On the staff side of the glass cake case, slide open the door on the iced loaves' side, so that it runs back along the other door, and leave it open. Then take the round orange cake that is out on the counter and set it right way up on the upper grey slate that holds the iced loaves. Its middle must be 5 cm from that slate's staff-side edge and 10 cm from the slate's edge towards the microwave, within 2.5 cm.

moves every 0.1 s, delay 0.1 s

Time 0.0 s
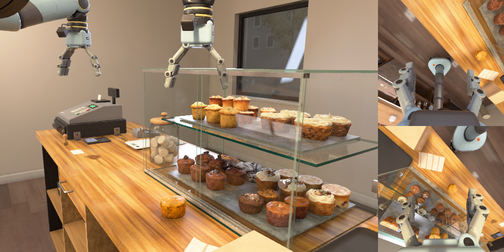C512 R504514420500600499402500518104e511425347 L408509501500600500598500482104e366469435

hold
R503503497500498499500
R508509492500496496500
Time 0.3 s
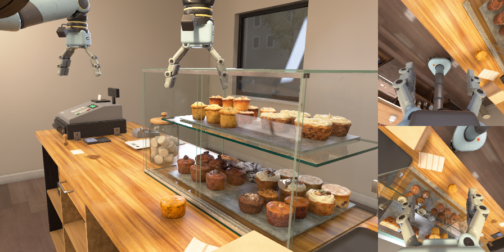C512 R505515419500600499401500517104e511426347 L408509501500600500598500482104e366469435

R513517488501493494500 L500499499
R516524487501491491500
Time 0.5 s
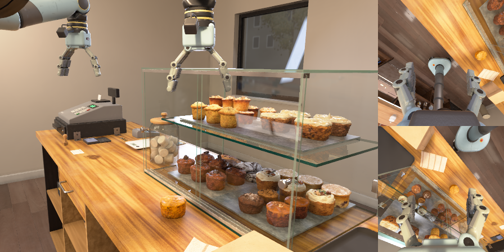C512 R506517418503600499401503514104e513428345 L408509501500600500598500482104e366469435

R516530488502492489500
R514533490502493487493
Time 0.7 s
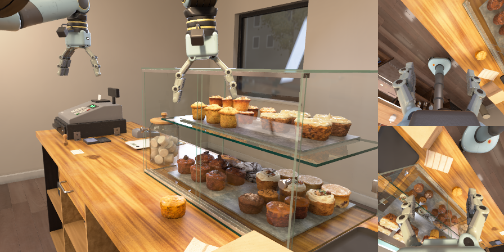C512 R510522415510600501401509507104e517437341 L408509501500600500598500482104e366469435

R511535492502494486500
R510537493503496486487
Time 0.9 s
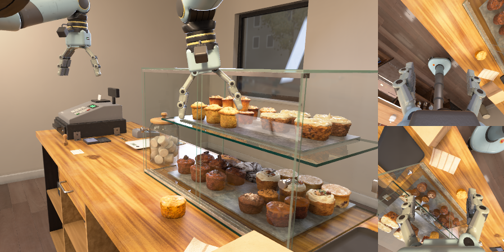C512 R513530414518598504402518503101e522448338 L408509501500600500598500482104e366469435

R508539494504497486500
R508539495506498487495
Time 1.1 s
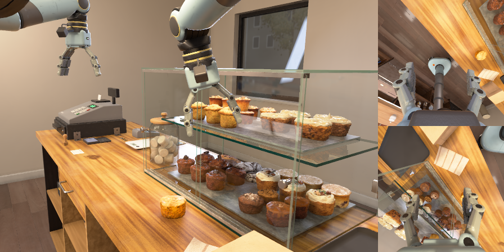C512 R515540412530595508405530501091e524462336 L408509501500600500598500482104e366469435

R507537496507497488500
R506536496508498489495e500527493
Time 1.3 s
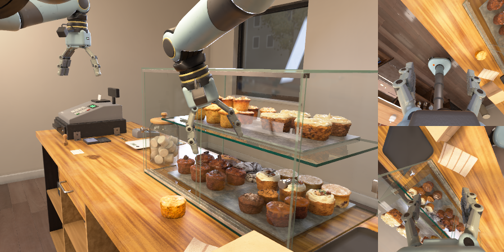C512 R517547412537592513407538501086e525472334 L408509501500600500598500482104e366469435

R505534495509498489500
R505532495510498490493
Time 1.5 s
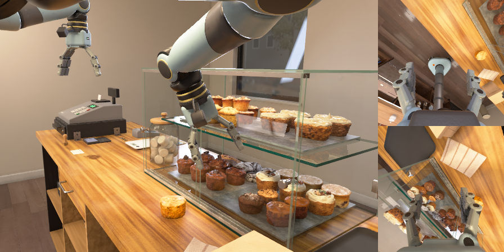C512 R518554411544587520411545502081e525475333 L408509501500600500598500482104e366469435

R506529493509497490500
R508526490509497489492
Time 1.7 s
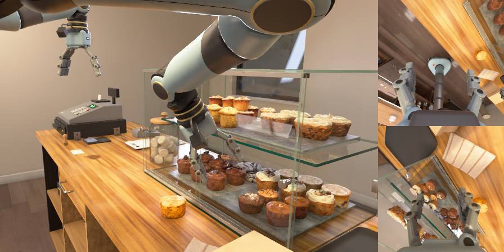C512 R520561410550583527414551504074e524483329 L408509501500600500598500482104e366469435

R509521488508498487500
R510517486506498485491
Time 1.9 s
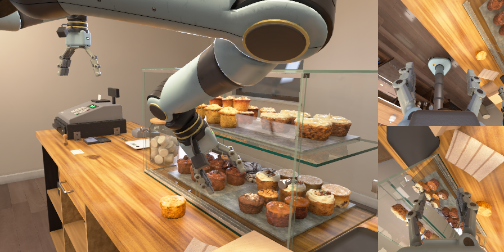C512 R521564408554578531417556505067e523486326 L408509501500600500598500482104e366469435

R511512485503498483500
R512506486500498482492
